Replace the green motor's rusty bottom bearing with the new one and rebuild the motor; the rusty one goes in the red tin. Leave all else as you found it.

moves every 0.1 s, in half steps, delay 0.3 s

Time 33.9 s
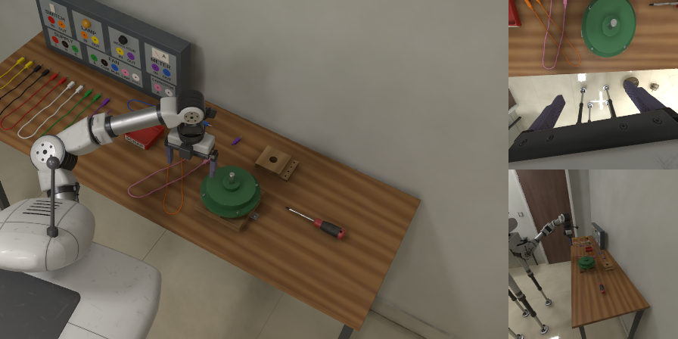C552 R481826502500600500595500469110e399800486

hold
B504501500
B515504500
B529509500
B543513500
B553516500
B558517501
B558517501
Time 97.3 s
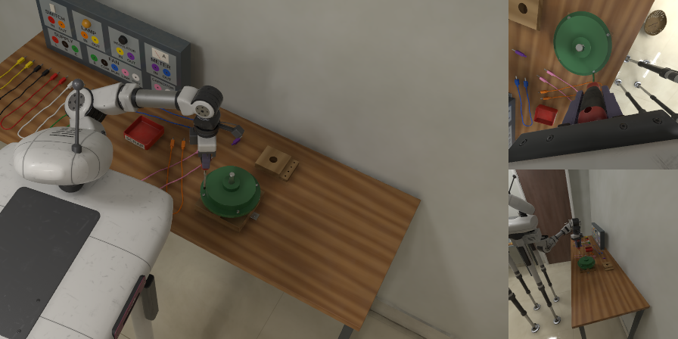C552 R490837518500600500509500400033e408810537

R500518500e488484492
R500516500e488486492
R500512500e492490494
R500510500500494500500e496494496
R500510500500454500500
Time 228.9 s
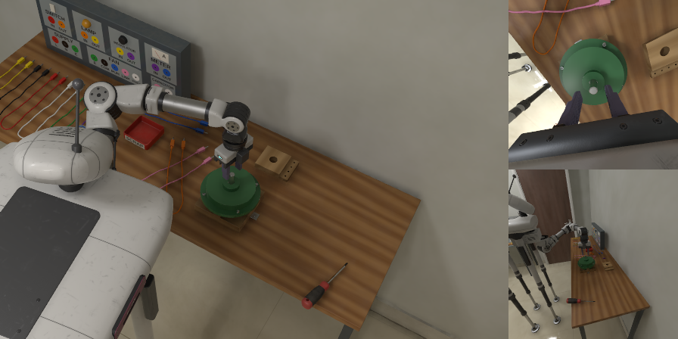C552 R510855523500600500567500574043e421804537

R500514500
R500526500
R500536500
R500538500
R500534500
R500524498
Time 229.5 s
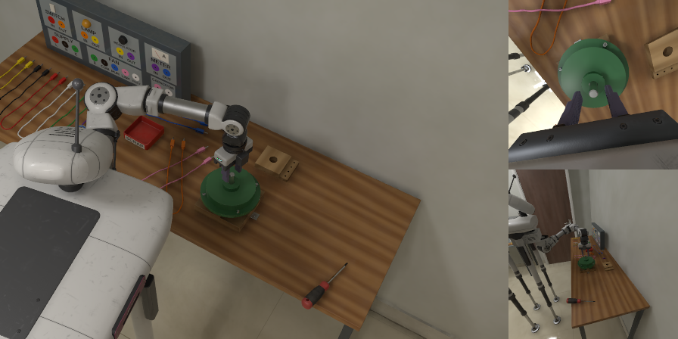C552 R510859523500600500567500574043e421805538

R500514500
R500506500
hold
hold
R500500500500500500460
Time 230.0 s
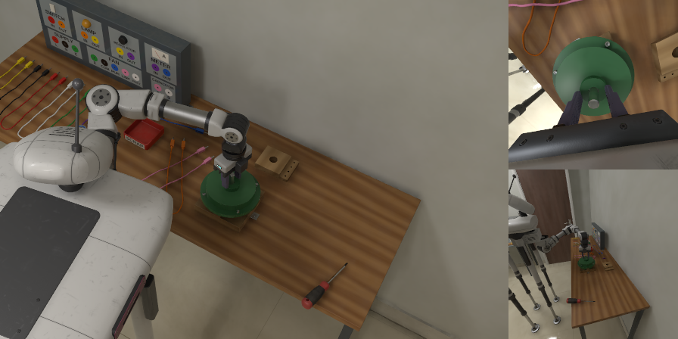C552 R510866523500600500567500574043e421808539

R500500500500500500460
R500500500500500500460
hold
R500500500500500500462
hold
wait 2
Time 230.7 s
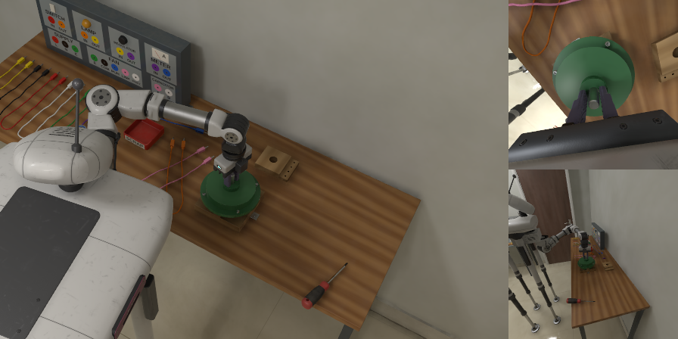C552 R510866523500600500567500574017e421808539

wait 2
R498496500
R498492500
R500484500
R500476500
R500472500
R500476500
hold
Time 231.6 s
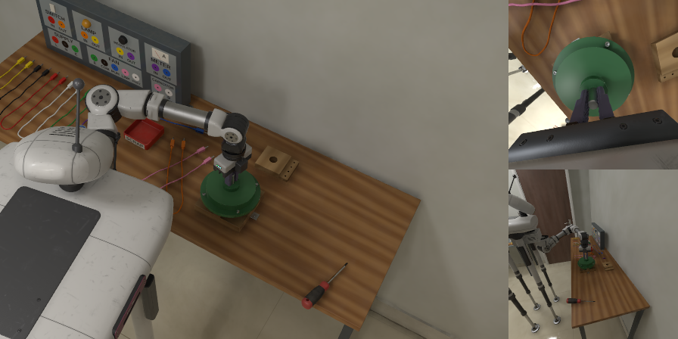C552 R510866523501600499567500574016e420808539

R500480498
hold
hold
hold
hold
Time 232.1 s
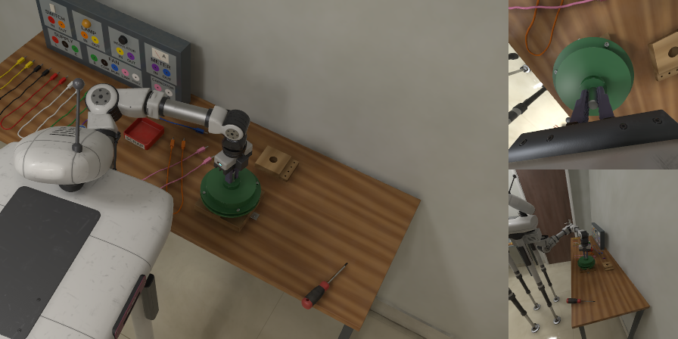C552 R510863523500600499567500574016e421807538

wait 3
R498482500
R498472500
R500458500
R502450500
R508448510
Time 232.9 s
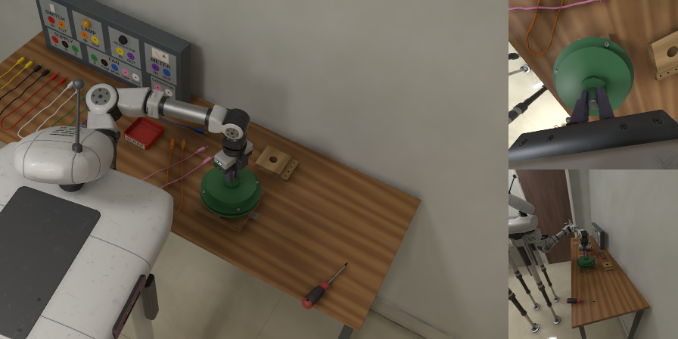C552 R510862523500600499567500574016e421806538

R516452522
R529468537
R537484543
R531494537
R519492524
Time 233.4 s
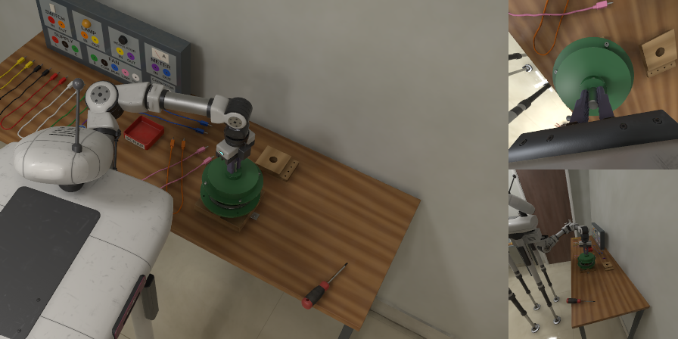C552 R511852526500600499567500574016e422803537

R506490510
hold
hold
hold
hold
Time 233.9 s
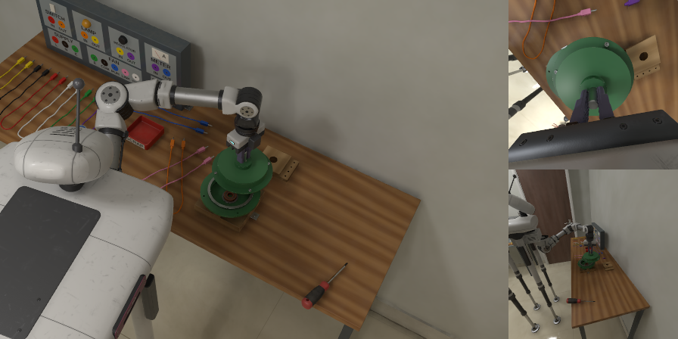C552 R518851534500600500567500574016e428804538

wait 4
R500488498
hold
hold
hold
R510490514
R525488531
R543490553
R556490567
R562492575
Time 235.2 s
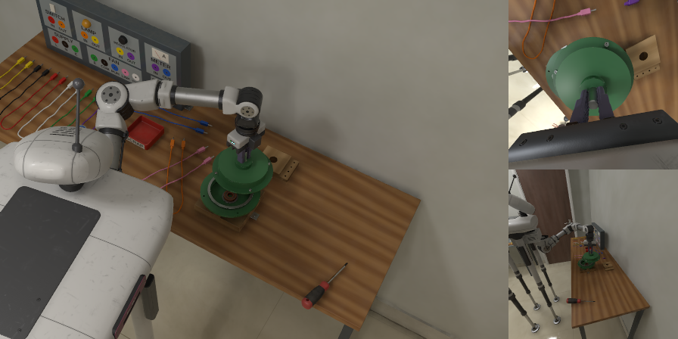C552 R518851534500600499568500574016e429804538

R562496573
R560506571
R558516569
R551530563
R541542551
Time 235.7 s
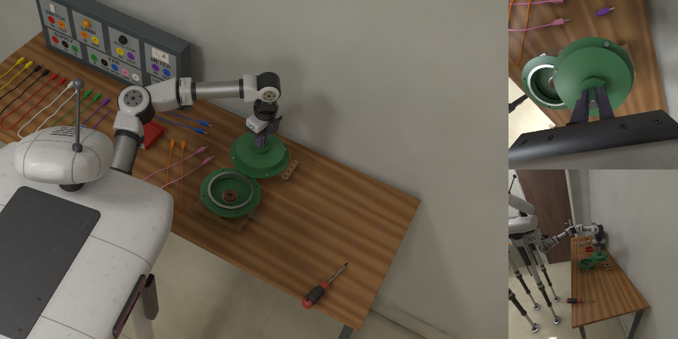C552 R532852551500600499567501574016e444807538

R525546529
R510540512
R502530502
R498520500
R498514498
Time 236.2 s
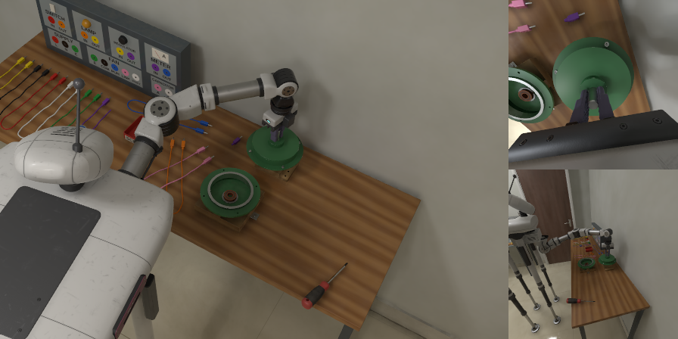C552 R544863566500600499567500574016e459815536

R498512498
R500506498
R500500500
R500494498
hold
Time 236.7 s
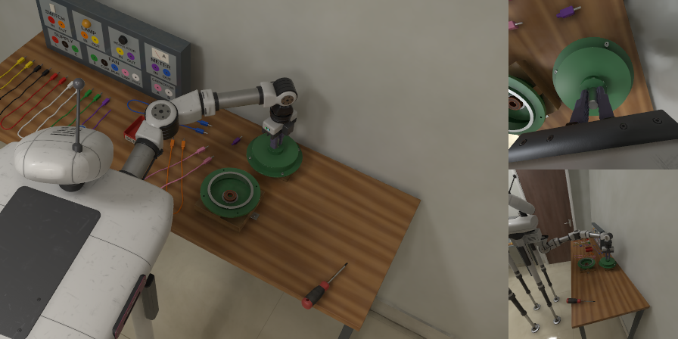C552 R544872566500600499567500574016e459819537

hold
R500490500
hold
hold
hold
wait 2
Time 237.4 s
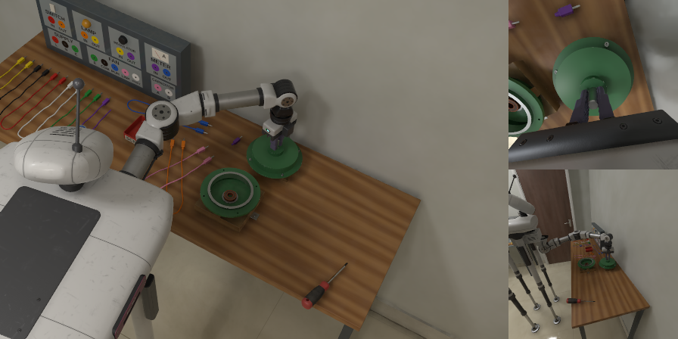C552 R545873566500600500567500574016e459819537

hold
hold
hold
R500498498500500500526
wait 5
R498502502
hold
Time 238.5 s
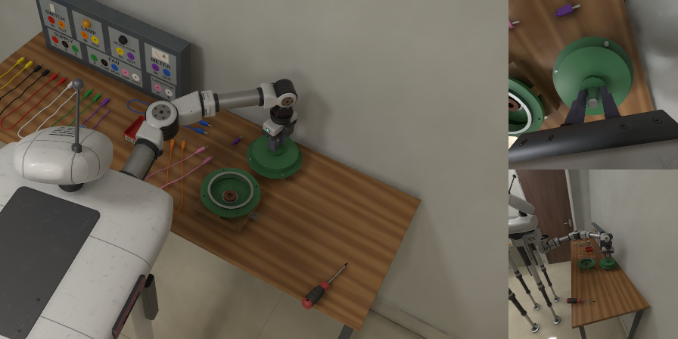C552 R545872566500600500567500574035e459819537

R498494500
R498480498
R498460496
R494440494
R484438480500500500504
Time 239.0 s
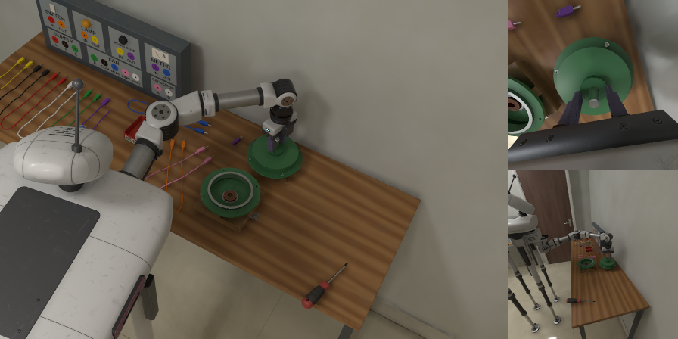C552 R544872566500600500567500574042e459819537

R469450465
R455472445
R442490429
R434508417
R430516416
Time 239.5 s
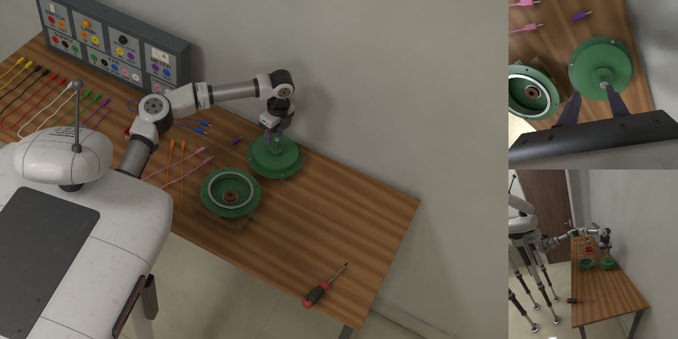C552 R540859560500600500567500574046e455812537

R430524416
R430528416
R432532418
R436534419
R448536433
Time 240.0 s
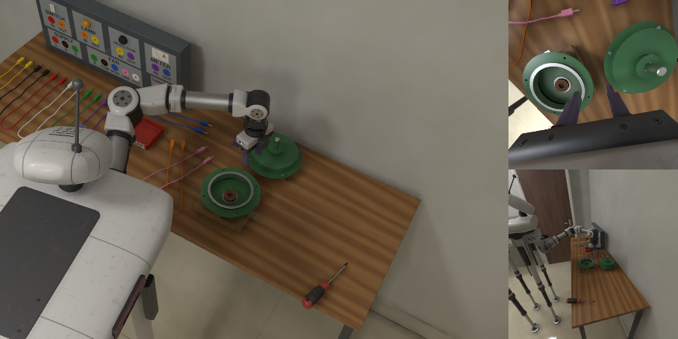C552 R523862539501600500567499574046e434809540

R465536457
R484532480
R494524492
R498514498
R500506500
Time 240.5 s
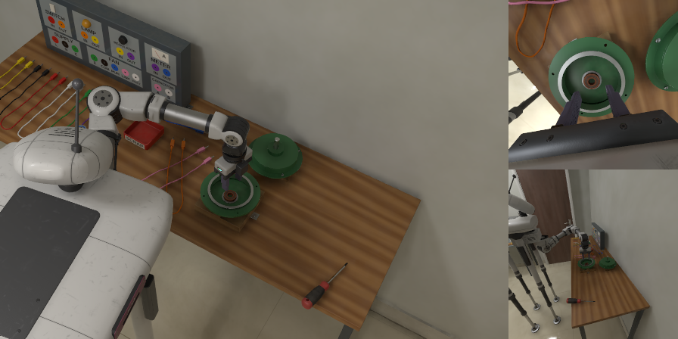C552 R510870523501600500567500574046e421810540

hold
hold
hold
hold
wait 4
R500502502
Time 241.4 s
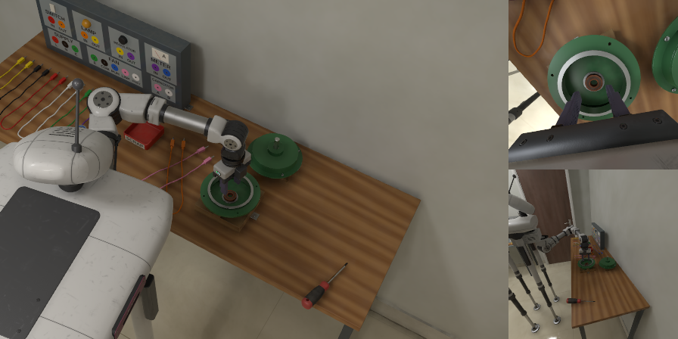C552 R510873523500600500567500574046e421812540

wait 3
R502508500
R502518500
R500534500
R500542500
R500544502
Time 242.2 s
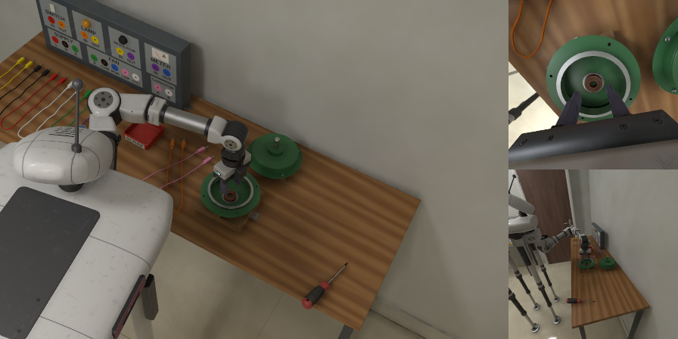C552 R510874523500600500567500574046e421812540

R500536500
R500524500
R500514500
hold
R500502500
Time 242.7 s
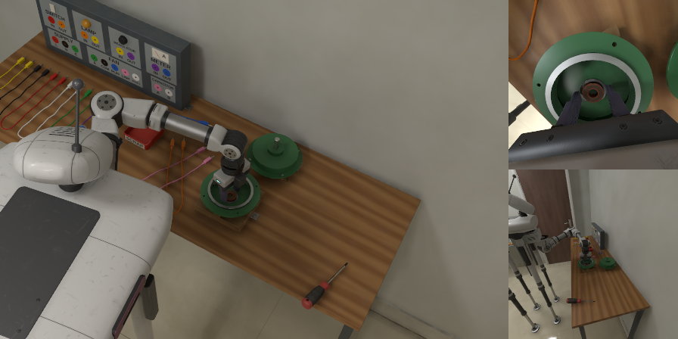C552 R510884523500600500567500574046e421817541

hold
R500500500500500500460
R500500500500500500460
R500500500500500500460
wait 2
R500500500500500500462
hold
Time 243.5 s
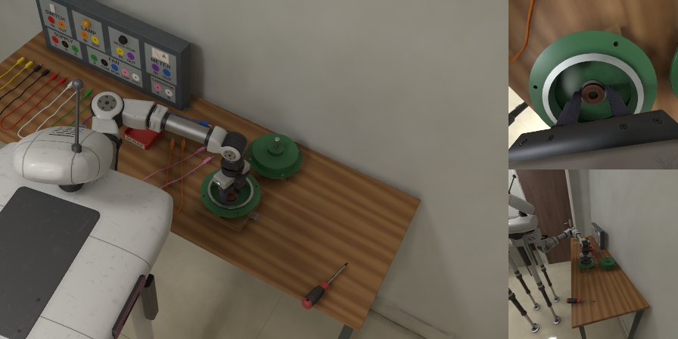C552 R510885524500600500567500574044e422818542

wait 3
R500496500
R500494500
R500492500
R500490500
R500488500
hold
R500488500
hold
hold
R500500500
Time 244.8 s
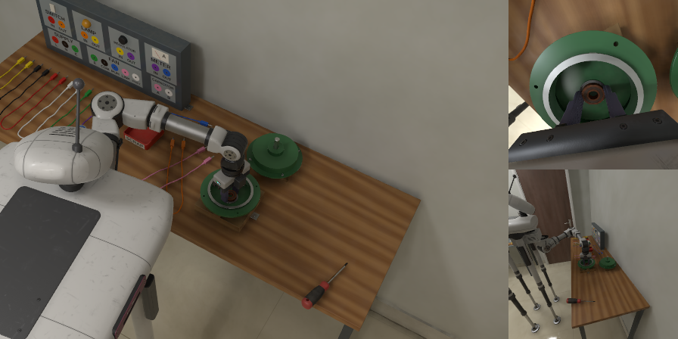C552 R510885523500600499567500574038e422817541

hold
hold
R500492500
R500480500
R498458502
R492440506
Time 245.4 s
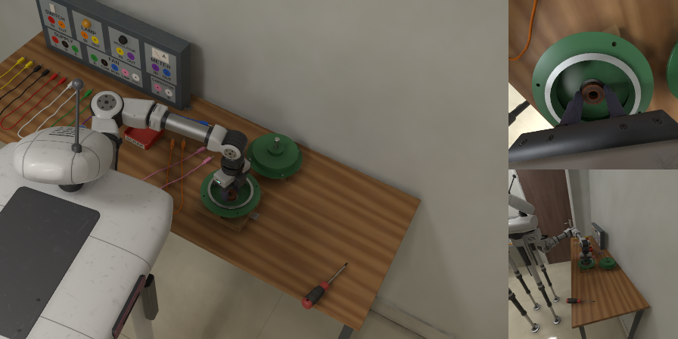C552 R510884524500600500567500574038e422817541

R475440523
R455452541
R431472562
R418490574
R410500580
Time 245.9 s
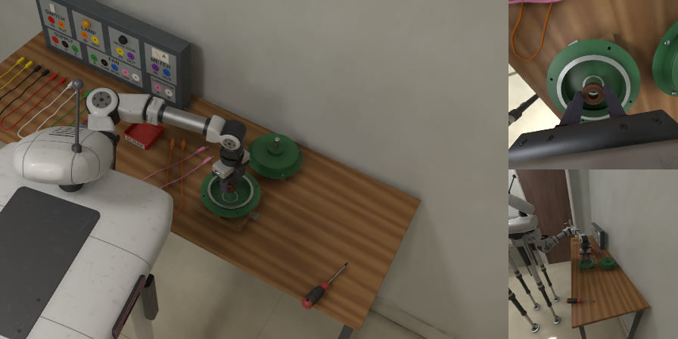C552 R508873525500600500568500574038e418812540

R408502582
R406502582
R406504584
R408506584
R408508582
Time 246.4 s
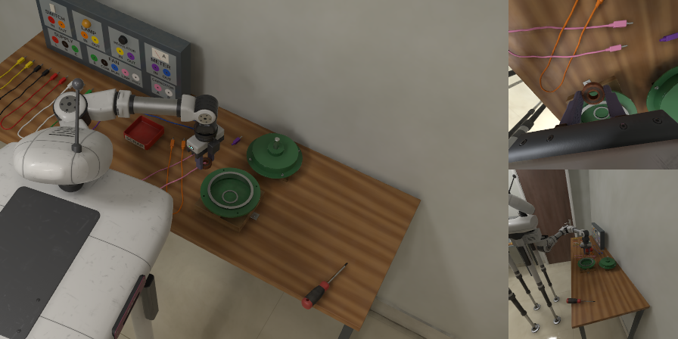C552 R487869544501600499567500574038e397814535

R408508582
R408508584
R408508584
R408508582
R412510580
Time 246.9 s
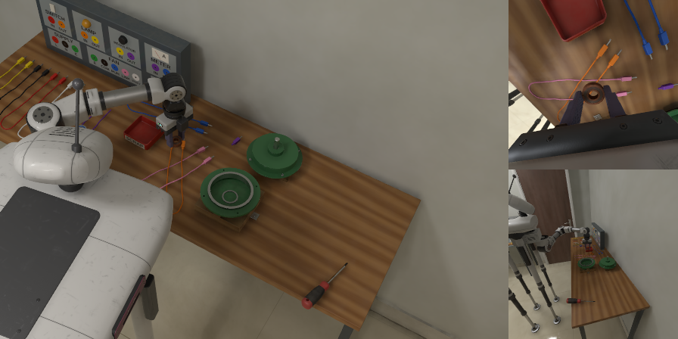C552 R462871565501600499568500574038e381818527

R420512572
R447516547
R476516521
R496510506
R500504502
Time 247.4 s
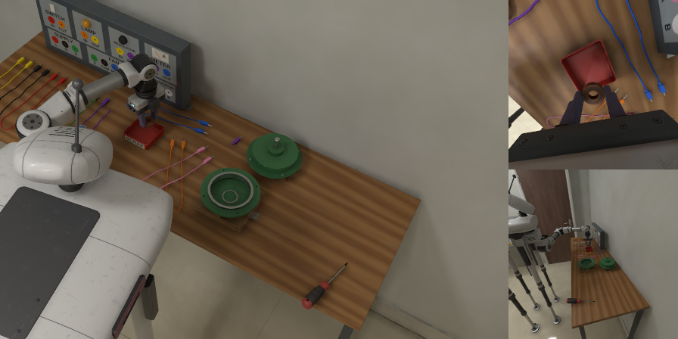C552 R439874586500600499567501574038e375822524

hold
hold
hold
R502512498
R502528496
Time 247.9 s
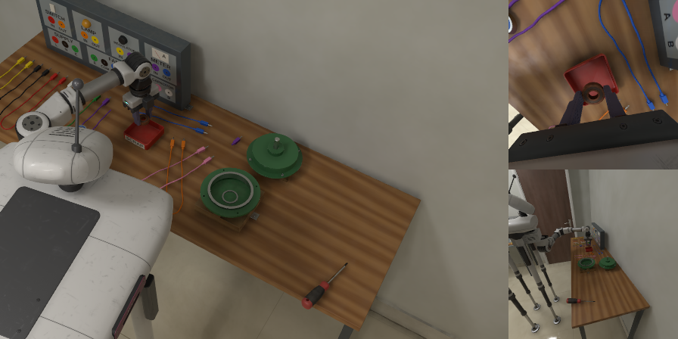C552 R436876589500600499567500574038e375823524

R502546494
R502558494
R502558496
R502550498
R500534500
R500520500
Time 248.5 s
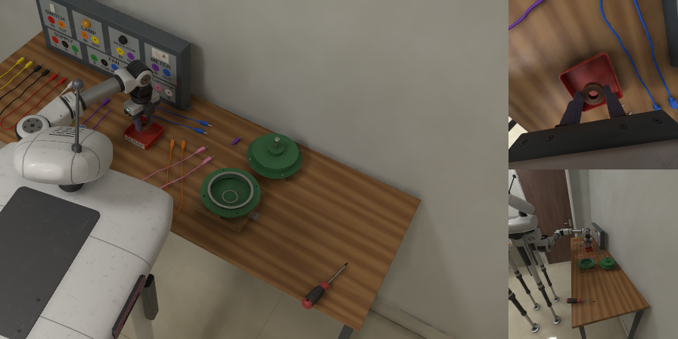C552 R437885588500600499567500574038e374827524

hold
hold
hold
R500500500500500500510
hold
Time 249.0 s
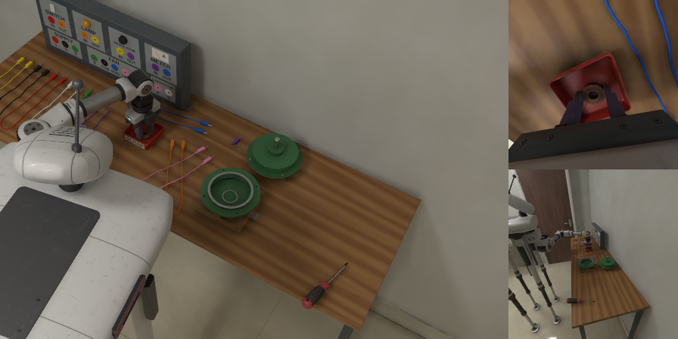C552 R437893588500600499567500574038e373831524

hold
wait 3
R498492500
R496478500
R484464500502500500508
R464454503
